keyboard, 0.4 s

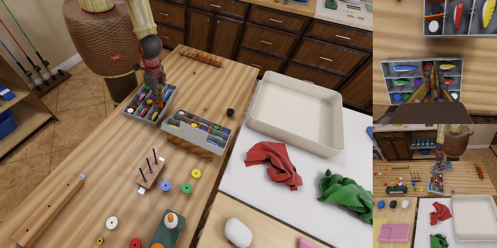R -111 626 592, 0 100 0, -34 0 -94, 2. Base. Camera 707, 4 81 59, 100 -5 0

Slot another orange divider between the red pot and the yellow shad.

> f8 x2
